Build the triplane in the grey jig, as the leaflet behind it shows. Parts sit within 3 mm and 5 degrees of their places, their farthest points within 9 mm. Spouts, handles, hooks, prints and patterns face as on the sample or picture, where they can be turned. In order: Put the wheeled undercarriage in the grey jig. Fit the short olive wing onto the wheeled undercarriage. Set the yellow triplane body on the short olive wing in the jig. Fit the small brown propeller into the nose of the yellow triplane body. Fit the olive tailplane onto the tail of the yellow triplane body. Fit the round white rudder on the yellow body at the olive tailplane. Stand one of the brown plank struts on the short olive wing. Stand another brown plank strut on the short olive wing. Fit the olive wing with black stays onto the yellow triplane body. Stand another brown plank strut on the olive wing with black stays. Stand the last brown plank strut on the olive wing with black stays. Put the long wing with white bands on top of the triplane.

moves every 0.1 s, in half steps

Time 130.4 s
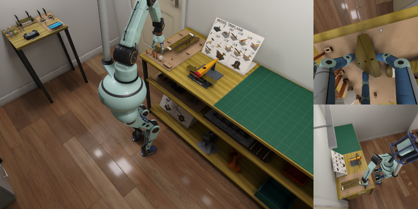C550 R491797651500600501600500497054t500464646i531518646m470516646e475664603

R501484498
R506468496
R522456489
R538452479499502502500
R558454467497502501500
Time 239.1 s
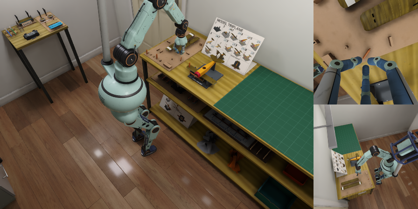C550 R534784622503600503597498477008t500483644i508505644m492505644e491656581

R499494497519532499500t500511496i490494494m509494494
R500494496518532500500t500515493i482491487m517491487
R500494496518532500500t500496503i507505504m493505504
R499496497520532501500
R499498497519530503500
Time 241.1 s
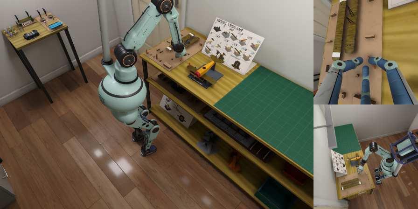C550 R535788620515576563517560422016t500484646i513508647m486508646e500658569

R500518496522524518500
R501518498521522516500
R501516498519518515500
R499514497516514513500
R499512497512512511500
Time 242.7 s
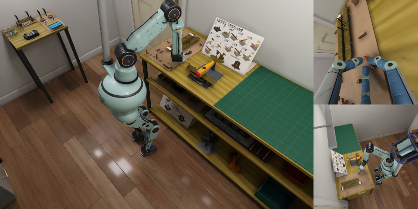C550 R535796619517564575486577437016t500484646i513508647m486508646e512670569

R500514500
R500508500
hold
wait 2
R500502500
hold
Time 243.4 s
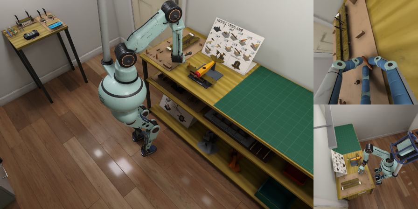C550 R535798619517564575486577437015t500484646i513508647m486508646e513672569

hold
Rt500505500i496497500m504498500
R500502500
Rt500505500i496497500m504498500
R500500500t500505500i495497500m504497500
Rt500505500i499500500m501500500
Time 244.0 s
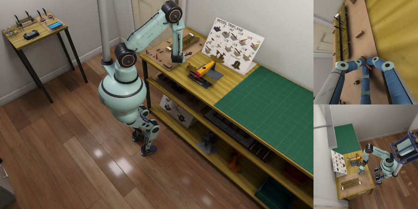C550 R535798619517564575486577437006t500490647i510505647m489506647e513672569

Rt500505500m500500499
Rt500501499i496498498m504499498
R500502500t500503498i491495496m509495496
Rt500504497i489494494m510495495
R500502500i490496495m509496496
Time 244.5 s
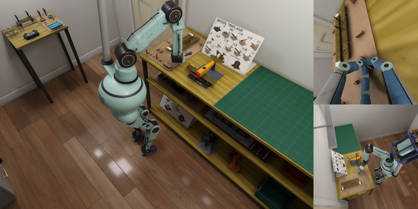C550 R535798619517564575486577437002t500493646i509503647m490504647e513672569

Rm508497496
hold
R500502500
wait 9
R500496500
R498494499
R500490500
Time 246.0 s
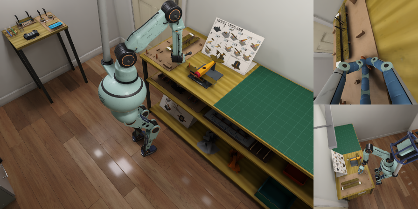C550 R535798619517564575486577437001t500493646i508503647m490504647e513672569

R500488500
R500492500
hold
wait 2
Ri490498495m509498496
hold
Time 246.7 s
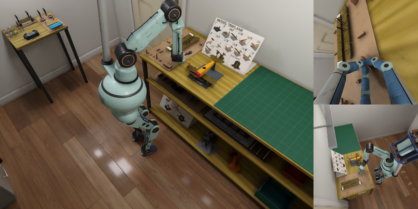C550 R535796619517564575486577437001t500493646i508503647m490504647e512670569

hold
R500494500
R500490500
R500488500
R500486500
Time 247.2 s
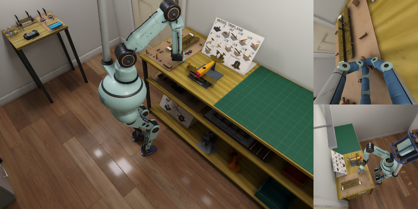C550 R535794619517564575486577437001t500494645i508504647m490504647e511669568

R500486500
R500488500
R500490500
R500492500
hold
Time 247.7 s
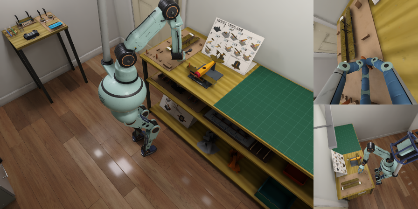C550 R535791619517564575486577437001t500494645i508504647m490504647e509666568

hold
Rt500502499m509498496
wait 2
R502486496499500502500
R505468491498500504500
R513452480494502508500
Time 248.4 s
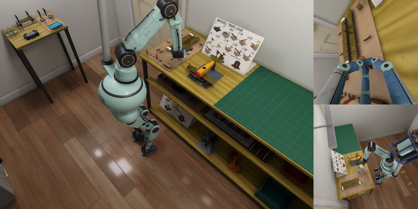C550 R535788618516565574485576437001t500494645i508504647m490505647e507663566

R523446465486502513500
R533448454483504516500
R539454448479506518500
R540460446478506520500
R540464446476506519500i490498495m510498496
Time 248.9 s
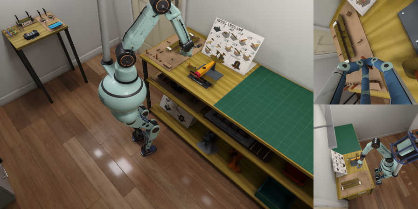C550 R544775606509577563472562427001t500494645i508504647m490505647e497651557

R540470446476506519500
R540474444474506520500
R541478443472508519500
R542478441471508521500t500501499
R543480439469510520500
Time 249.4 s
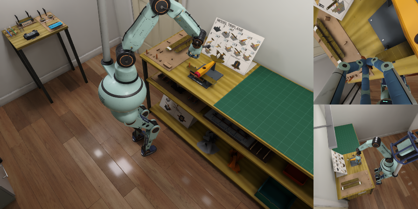C550 R556767588495592540456534417001t500494645i508504647m491505647e496650554

R545484440467510519500m510498495
R544486442467510519500
R544490442467510519500
R542490441466510518500
R540494444467510516500t500501500
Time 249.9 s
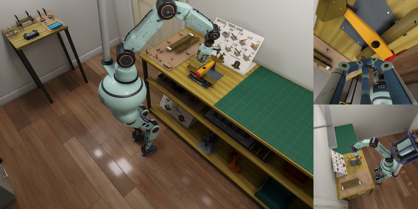C550 R568764571481598512445500416001t500493645i508504647m491505647e505657553

R541496447468510515500
R541500447466510514500
R541502447466510514500
R539506451466508514500
R537510452465508511500
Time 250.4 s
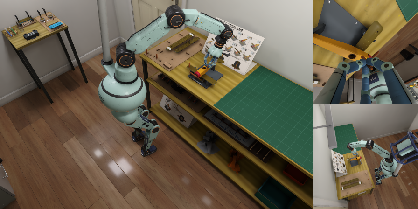C550 R578764556469594484440468427002t500493646i508504647m491505647e517671554

R537516452465508511500
R536522453465508511500
R534532457468506510500
R528542465473504508500
R520548474479504505500
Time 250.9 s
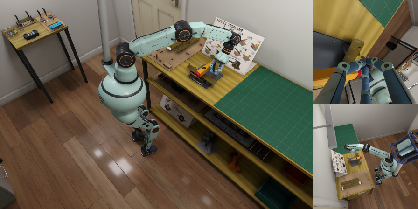C550 R587772544459583462439444444002t500493646i508504647m491505647e529696555

R512544486487502502500i489498495
R505532496
R500518500
hold
R500500500498500499500
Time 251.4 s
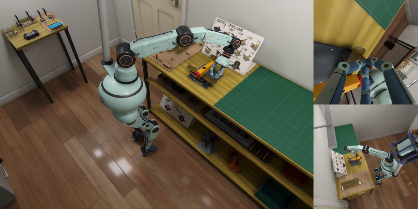C550 R587778543458581459440441446002t500493646i508504647m491505647e531705555

hold
R500500500
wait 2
R500502500500502500500
R502504501500506500500
hold
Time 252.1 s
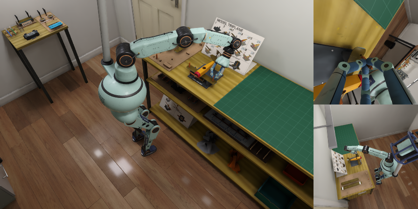C550 R588778543457581459438441448002t500493646i508504647m491505647e531706555

R501506498
R498508499
R498512499
R500510500
R500508500
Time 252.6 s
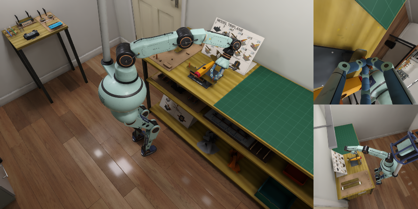C550 R588781543457581459438441448002t500493646i508504647m491505647e532707555

hold
hold
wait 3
Rt500501500i494499498m505499498
Rt500501500i499500500m501500500
Rt500498500i502501500m498501500
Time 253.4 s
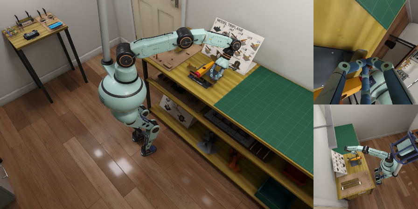C550 R588781543457581459438441448002t500493646i509504648m490505647e532708555

Rt500495500i503502500m497502500
Rt500492500i505503499m495503499
Ri504503499
Rt500496501m499501500
Ri501501500
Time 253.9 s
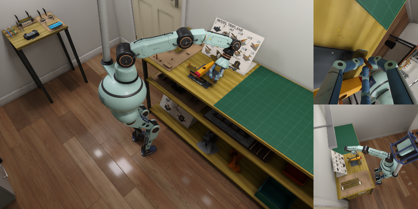C550 R587781543457581459438441448015t500485646i514508647m485508647e532708555

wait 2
Ri499500500
R500492500
R500478500
R499462502500498500500t500489500i509505500m491505500
R498454504502496501500t500479500i518511500m482511500
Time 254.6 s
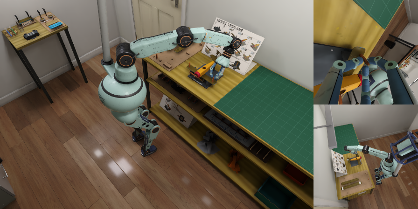C550 R587776543457581459438441448019t500482647i515509647m485509647e531704555

R497452510504490500500t500481500i517510500
R496460516510482498500
R494468524512474499500
R491476529513470500500
R489480533516466499500
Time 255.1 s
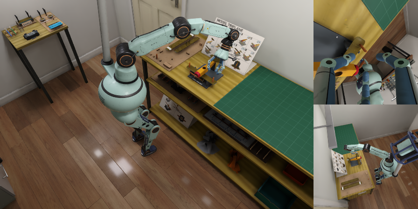C550 R586767547464584459448445435057t500463647i532518647m469518647e526690558

R489484533516466499500
R490486531515464501500
R492490532514464503500
R491490534512464502500
R490490531513464500500
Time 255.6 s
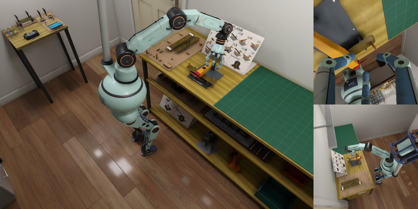C550 R584763557478589461477456413058t500463647i532519647m468518647e519677561

R490492531512464502500
R489494533512464502500
R489494533511464501500
R489494533510464503500
R489496533510462503500
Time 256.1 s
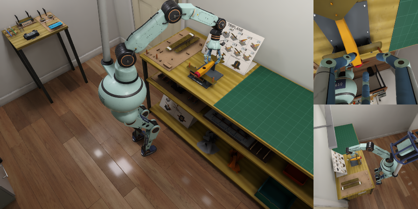C550 R582762565489593464506465407058t500463647i532519647m468518647e512668564

R492496532510462503500
R492496532508464502500
R489498533507464504500
R489496533507462504500
R489498533507462504500
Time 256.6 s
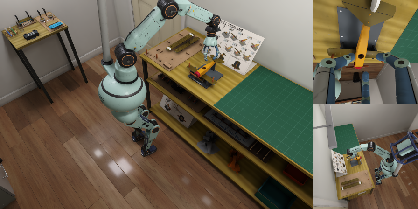C550 R579761575499595470543473414058t500463647i532519647m468518647e507663566

R489498533505462503500
R491498534505462503500
R491500534505462503500
R490500531505462503500
R489498533505462503500
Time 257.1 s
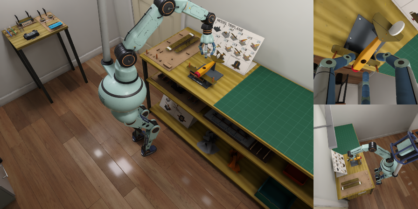C550 R577760584507597475571478434058t500463647i532519647m468518647e502659568

R489500533504462502500
R491500534504464502500
R491500534503464504500
R491502534503462504500
R489502533502462501500
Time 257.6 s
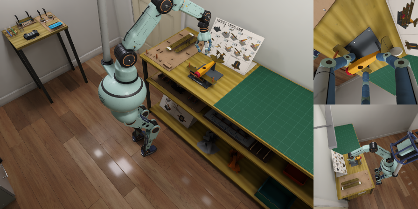C550 R574760594513597481591481462058t500463647i532519647m468518647e499657570

R489502533502462501500
R490502531501462503500
R491502534501460503500
R491502534501462503500
R491502534499462502500
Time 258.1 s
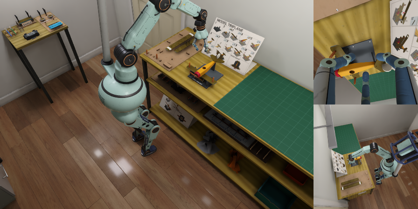C550 R572761603517598487598482497058t500463647i532519647m468518647e497656572

R489502533499462502500
R489502533499462502500
R491502534499462502500
R491504534499462502500
R491504534499462502500
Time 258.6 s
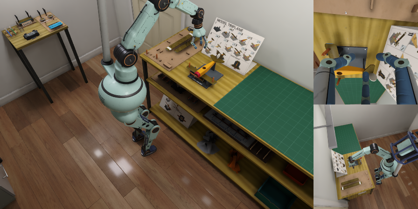C550 R569762612520598492593484533058t500463647i532519647m468518647e495656575

R491504534499462502500
R489504533496462503500
R489504533496462503500
R491506534497462501500
R491506534497462501500
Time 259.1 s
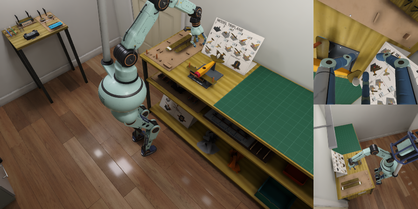C550 R566763622520598497575487564058t500463647i532519647m468518647e494658578

R490506536496462503500
R490506536496462503500
R490506536496462503500
R491506534496462503500
R491506534496462503500
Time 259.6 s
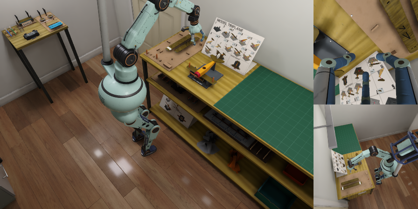C550 R564764631519598500548491587058t500463647i532519647m468518647e495660582

R489508533496462503500
R491508534496462503500
R491508534496462503500
R490508536496462503500
R490508536495462502500
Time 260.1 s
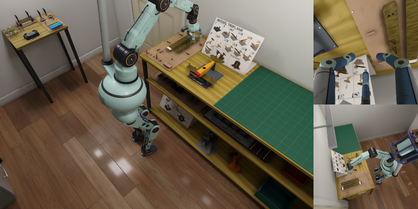C550 R561766641516599502514495599058t500463647i532519647m468518647e495664587

R491510534494462503500
R490512536495462504500
R490512536495464504500
R490512536495462504500
R491514534495462504500
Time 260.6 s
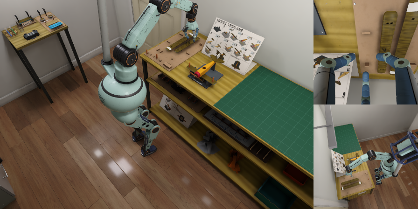C550 R558770650512599502478501598058t500463647i532519647m468518647e496670592

R491516534495464504500
R491518534495464506500
R491520534495464506500
R490524536495462506500
R491528534495466506500
